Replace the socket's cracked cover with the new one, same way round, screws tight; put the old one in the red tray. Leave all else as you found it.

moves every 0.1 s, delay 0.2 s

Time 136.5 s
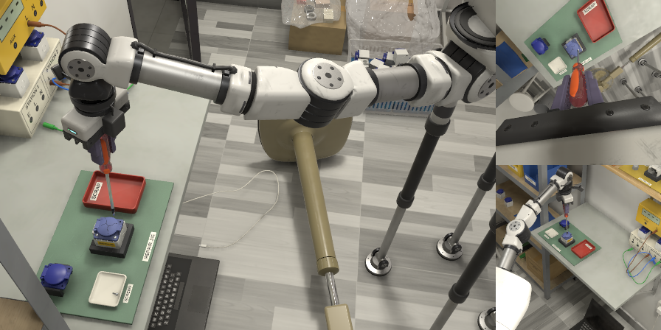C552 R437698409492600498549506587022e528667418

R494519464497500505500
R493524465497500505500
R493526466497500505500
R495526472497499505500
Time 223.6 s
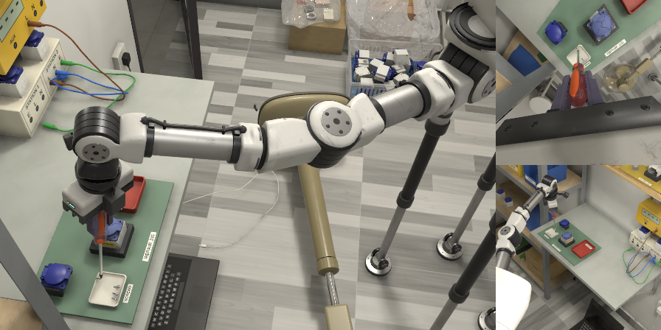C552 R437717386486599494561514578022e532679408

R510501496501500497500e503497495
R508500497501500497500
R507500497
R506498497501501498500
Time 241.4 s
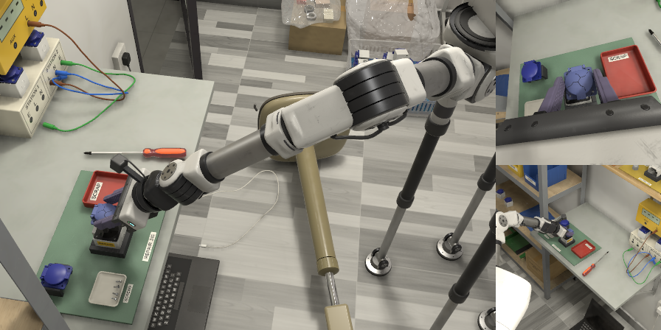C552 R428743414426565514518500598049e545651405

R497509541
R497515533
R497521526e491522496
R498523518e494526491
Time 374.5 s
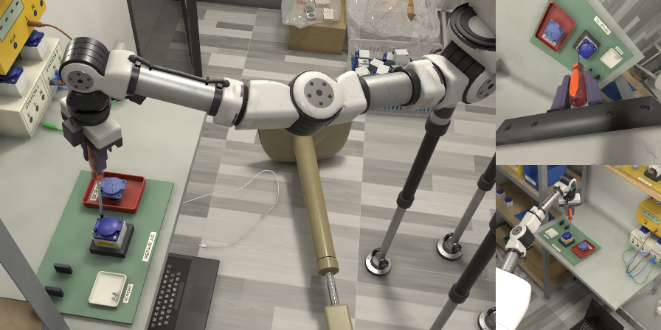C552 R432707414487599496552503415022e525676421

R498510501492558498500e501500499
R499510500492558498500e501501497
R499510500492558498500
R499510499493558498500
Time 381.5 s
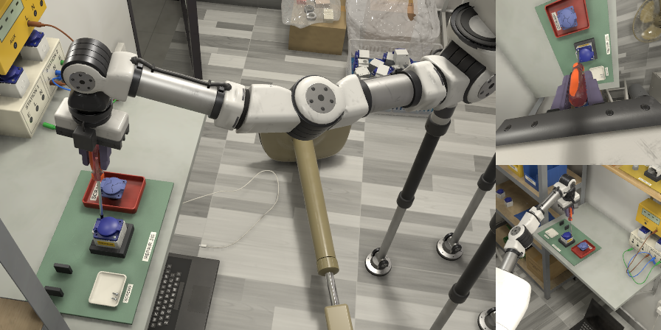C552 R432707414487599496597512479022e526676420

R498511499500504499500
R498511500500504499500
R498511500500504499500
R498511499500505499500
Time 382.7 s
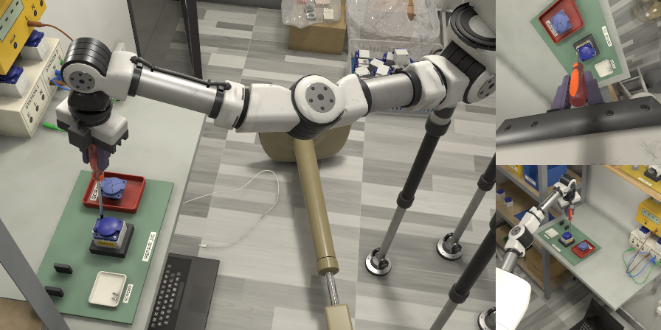C552 R432707414487599496587510452022e526676420

R498511500499511499500
R497511499499512499500
R497511499499512499500
R498511500499511499500
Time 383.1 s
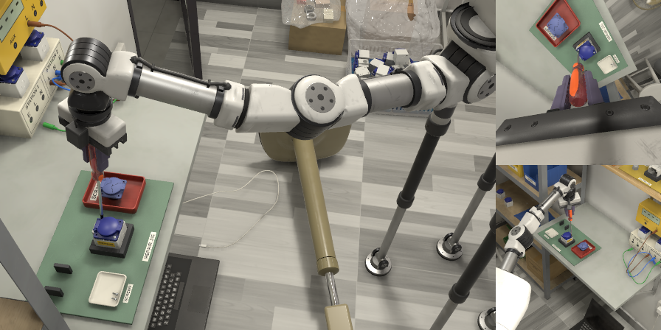C552 R432707414487599496579508439022e525676420

R498511500499511499500
R498511499499512499500
R498511500499512499500
R498511500499511499500
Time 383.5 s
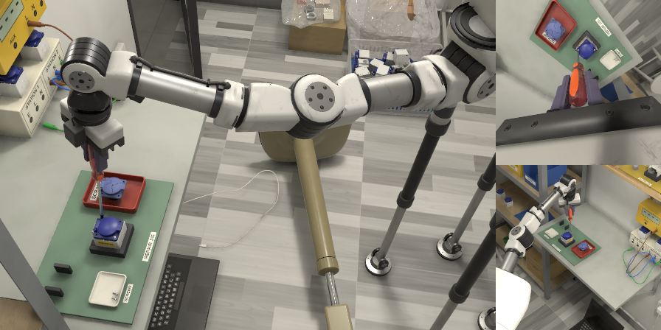C552 R432707414487599496571507429022e525676420

R498511500499511499500
R498511499499511499500
R498502500500499500500
hold
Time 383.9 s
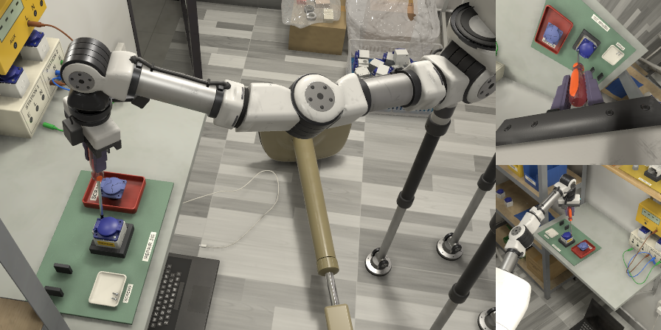C552 R432707414487599496559505420022e525676420

hold
hold
hold
R500498499501498501500
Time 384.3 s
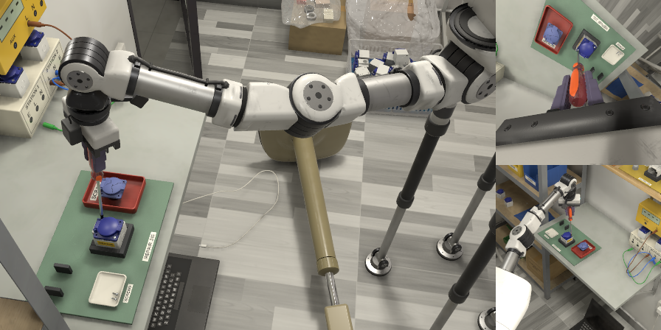C552 R432707414488599496560504420022e525676421

R501493497501493501500
R505488488502482501500
R509487478504470501500
R512493467506460501500
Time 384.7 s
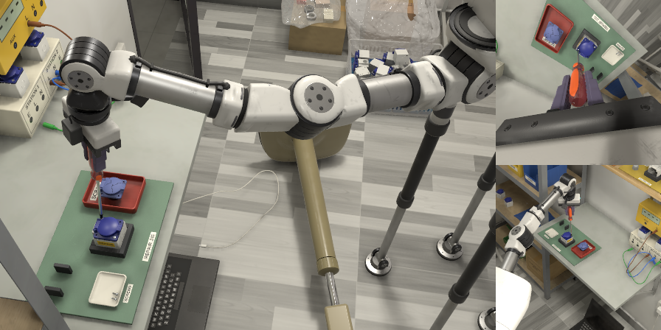C552 R432706413487599496566506425022e526675419

R513500461506454500500
R513507460506452500500
R512511463506451500500e508503485
R511515465506451500500
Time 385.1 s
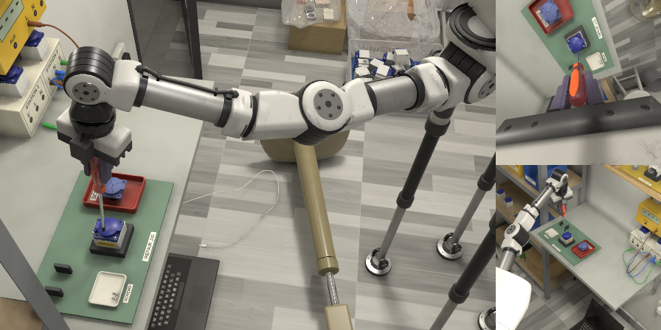C552 R436703402487599496593511466022e528675415

R511516466506452500500
R511517468505454501500
R511517470504458501500
R508514477503469501500
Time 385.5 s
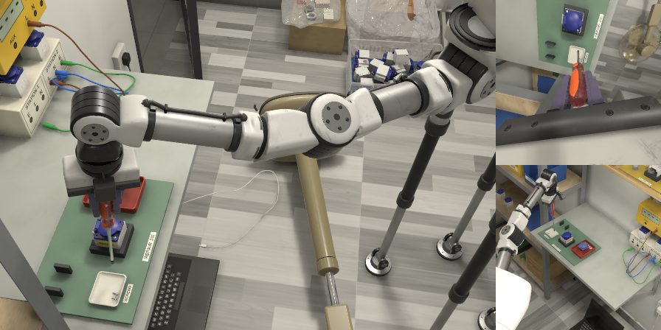C552 R441709385490599496590511542022e532678408

R505510485502481500500
R502505493501491500500
R501501498
hold
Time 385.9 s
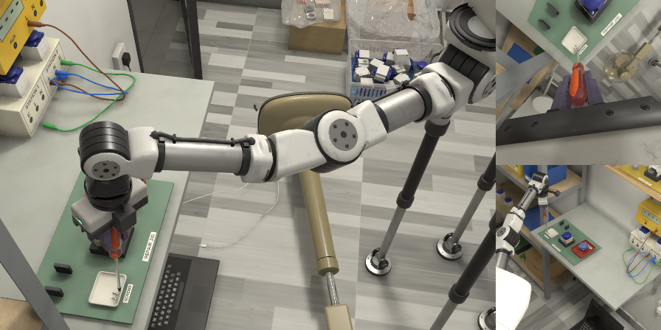C552 R444715377490599495567510574022e533681405

hold
R499503501
R499506501
R498507502
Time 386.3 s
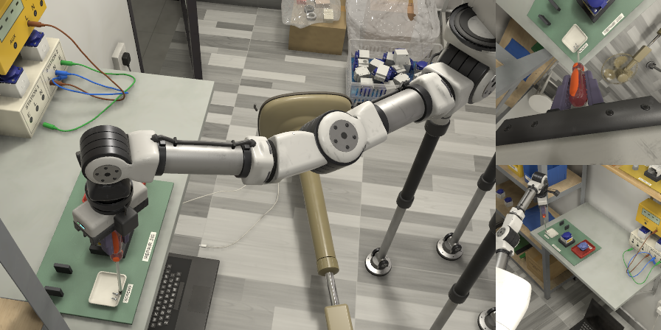C552 R445715377490599495566510574022e534681405

R498505502
R497503503
R497501502
R497500502
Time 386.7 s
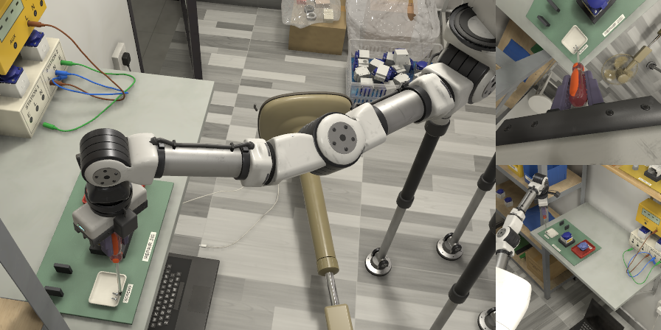C552 R444717377490599495566510574022e533682406

R498499501499499501500
R498497501
R499495501
R499493502
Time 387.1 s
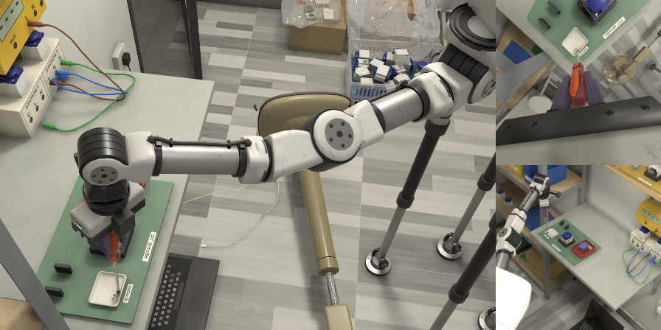C552 R443717378490599494566511575022e533682406

R498491504500500501500
R493491509500500502500
R489493514499501503500
R488496515499501503500
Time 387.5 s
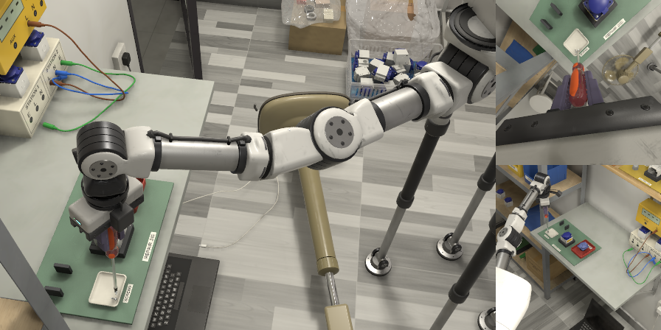C552 R442715379489599494565512575022e532680408

R490497512499500502500
R494498507
hold
hold
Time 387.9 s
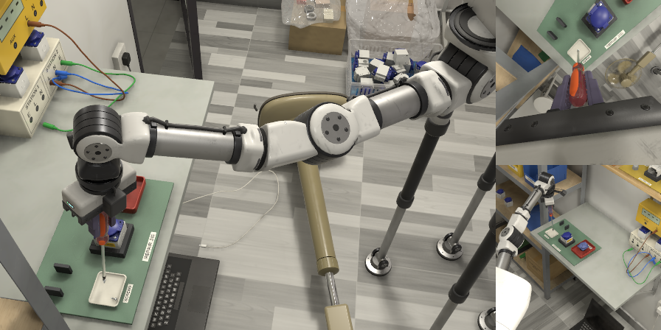C552 R438713384485599493565515574022e531680410

hold
R501492503501498500500
R502483508501495500500
R503471516502492500500e502485503
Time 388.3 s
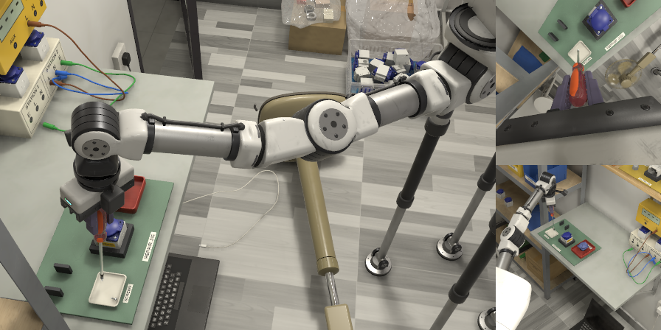C552 R437712385485599494565514575022e530679411

R503467523503489500500
R503471531504485498500
R502483539505484496500
R501495542504484495500
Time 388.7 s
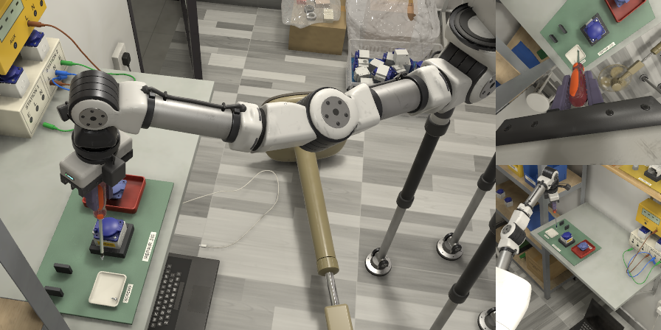C552 R438701392486599495555512583022e530675412

R500502540504485494500
R499506529503489495500
R499506517502493497500
R500505507
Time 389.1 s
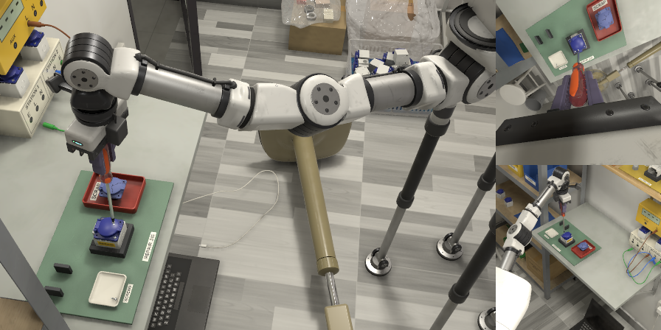C552 R438699409494600498535504593022e527673418

hold
hold
R500499500500500500500
hold
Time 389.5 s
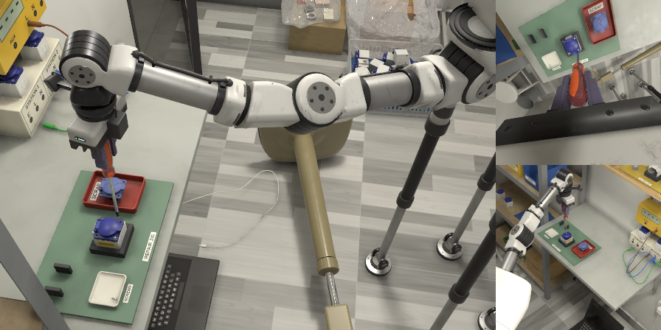C552 R438701411495600498531503595022e526674420

R500500500
R500502500
R501504500
R501505500
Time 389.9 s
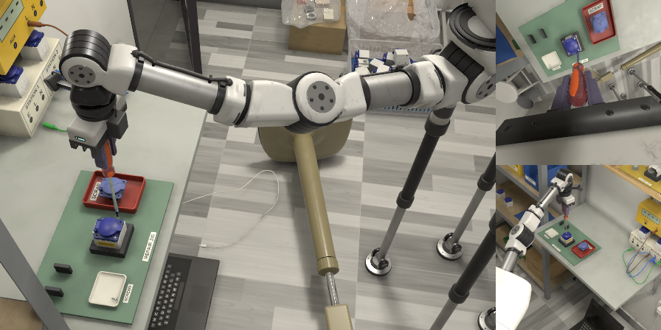C552 R438701412495600498531503595022e526675420

R502506500
R501506500
R500506500
R500505500
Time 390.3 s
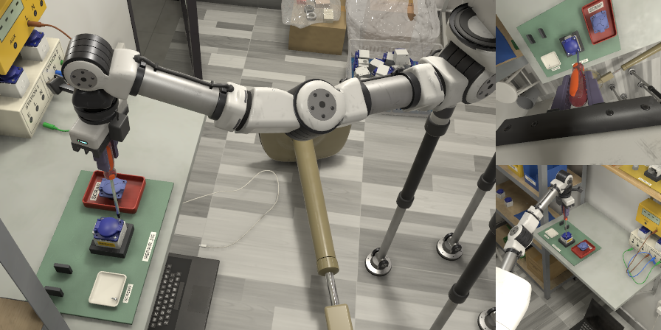C552 R439703412495600498531503595022e526677419

R500504500
R500504499
R500505500
R500500500
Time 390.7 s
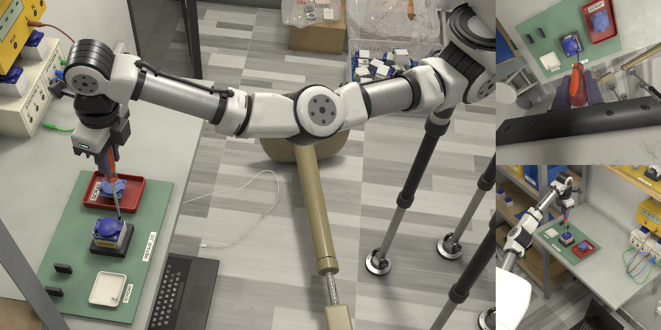C552 R439706412495600498531503595022e526679418

hold
hold
hold
hold
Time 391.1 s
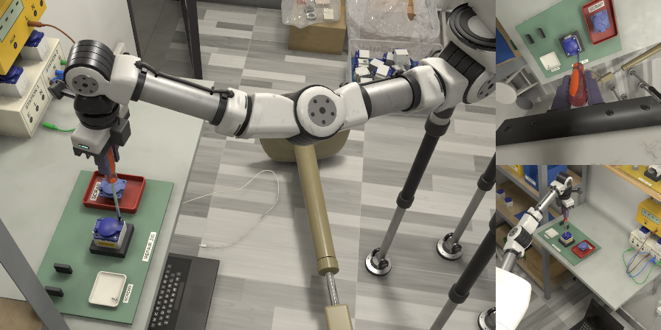C552 R439706412495600498531503595022e526679418

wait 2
R500501501
R500502501
R500504500
R500506500
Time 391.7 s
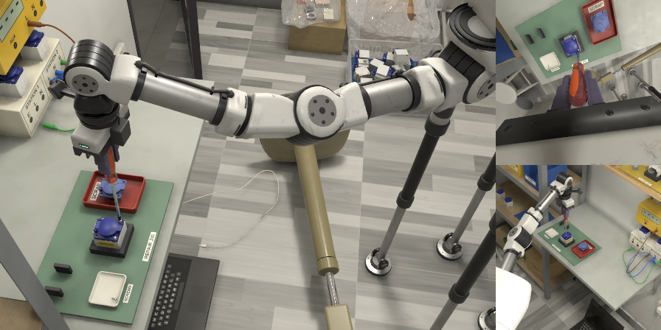C552 R439706412495600498531503595022e526679418

R499509500
R499511500500503499500
R498511499499522499500
R498511499498544499500
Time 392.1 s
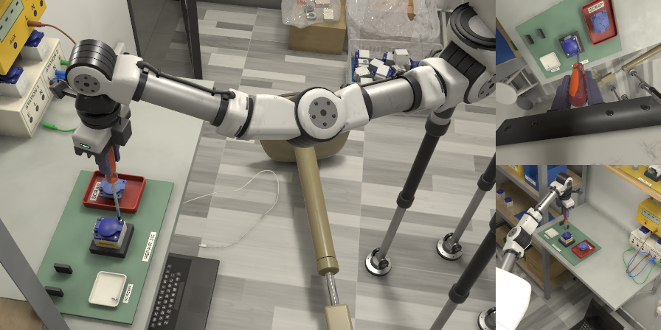C552 R439706412494600498532504595022e526680417

R498512499497555499500
R498512499497558499500
R497512499497558499500e501500499
R497512499497558499500e502499498
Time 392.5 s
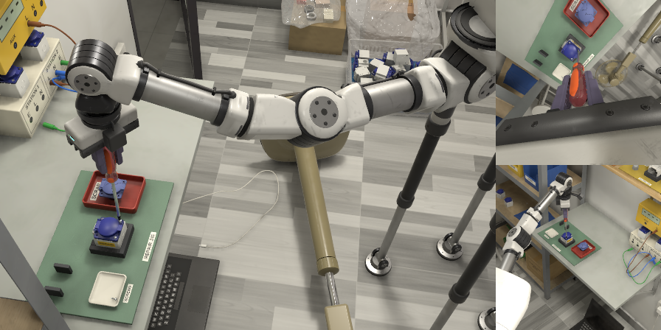C552 R439706412494600498586506551022e527679417

R497511500497558499500
R497510500497558499500
R498511501497558499500
R498511501497559499500
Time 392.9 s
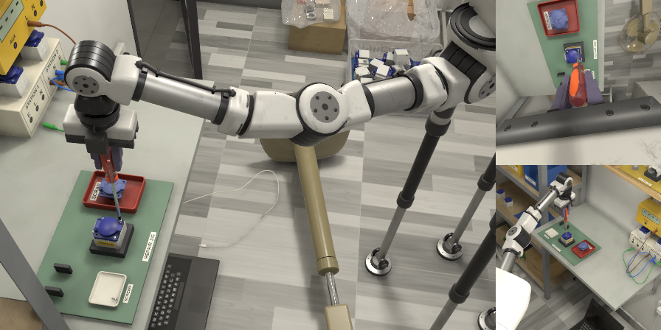C552 R438706412494600498598505483022e527678417

R498511500497559499500
R498511500497559499500e501501498
R499511501497559499500e500500497
R499511501497559499500e501502497
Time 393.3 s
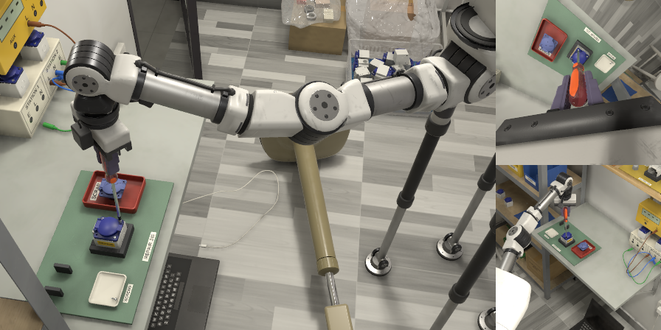C552 R438706412494600498555502416022e527677417

R499511500497559498500e501503500
R499511500497559498500e501502500
R499511500497559498500
R499511500497559498500
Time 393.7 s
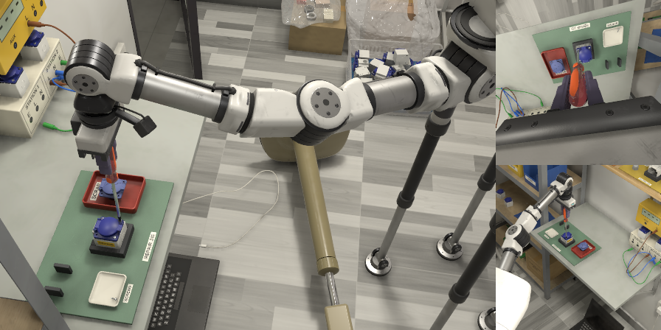C552 R438706412494600498476497403022e527676416

R499511500497559498500
R500511499497559499500
R500511499497559499500
R499511499497559499500e502501497
